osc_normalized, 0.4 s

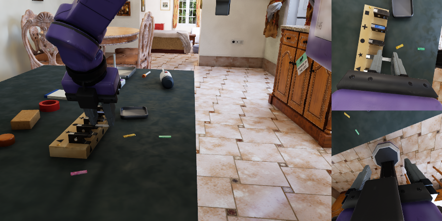R 353 -62 281, 0 0 -100, 0 -100 0, 94. L 576 167 61, 7 -49 -87, -99 -14 0, 27. Camera 318 694 284, 21 -92 -34, -97 -23 2

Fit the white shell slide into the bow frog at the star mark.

[0.000, 0.000, 0.000, 0.000, 0.000, 0.000, -1.00, 0.008, -0.002, -0.021, 0.000, 0.002, -0.013, 0.47]
